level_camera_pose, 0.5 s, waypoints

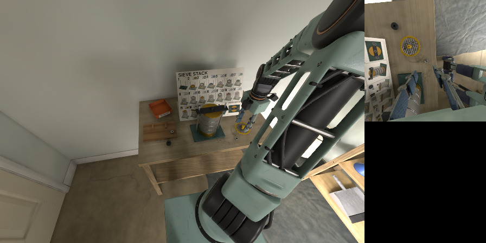R 312 550 446, 1 100 0, 37 0 -93, 51. Base. Head -10 50. Camera 692, 0 77 64, 100 0 0
R578637362501600500537500407051 B500500500 E500500

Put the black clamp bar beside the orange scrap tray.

R566611366501600499529499404051
